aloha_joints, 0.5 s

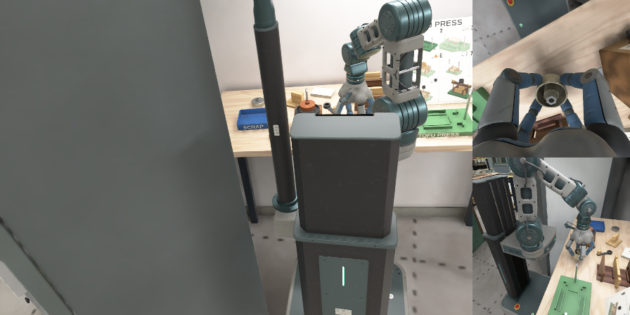R joints 55 -85 -4 139 0 46 6, 365 -13 42, -1 0 -100, 91 41 -1, 51, tips 0 -35 157, 35 0 157, 0 36 157, -35 0 157. Torso joints 543. Base. Camera -867 -30 891, 73 29 -62, 24 -96 -17
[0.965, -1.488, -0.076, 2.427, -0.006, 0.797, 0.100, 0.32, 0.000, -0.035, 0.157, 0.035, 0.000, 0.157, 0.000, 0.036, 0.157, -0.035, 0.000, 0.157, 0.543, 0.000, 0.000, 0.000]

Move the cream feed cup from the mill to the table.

[0.971, -1.496, -0.032, 2.448, -0.004, 0.723, 0.100, 0.23, 0.000, -0.032, 0.156, 0.029, 0.000, 0.155, 0.000, 0.029, 0.155, -0.030, 0.000, 0.155, 0.543, 0.000, 0.000, 0.000]
